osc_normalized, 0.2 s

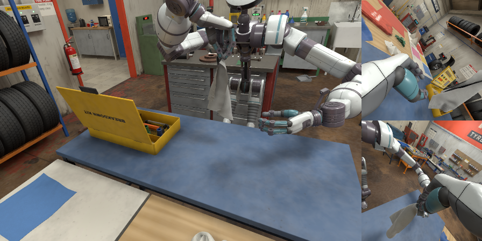R 742 53 458, -9 13 -99, -51 85 16, 0, tips 20 51 154, 31 66 155, 6 61 155. L 762 243 214, -11 -99 -9, -99 10 11, 36, tips 21 -30 153, 30 -86 155, 6 -86 154. Base. Camera 1564 294 668, -76 -41 -51, -44 89 -7

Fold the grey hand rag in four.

[0.003, -0.006, 0.063, 0.000, 0.000, 0.000, 0.99, 0.000, 0.000, 0.000, 0.000, 0.000, 0.000, 0.000, 0.000, 0.000, 0.001, -0.074, -0.022, -0.091, 0.063, -0.150, 0.40, 0.000, 0.000, 0.000, 0.000, 0.000, 0.000, 0.000, 0.000, 0.000, 0.000, 0.000, 0.000]
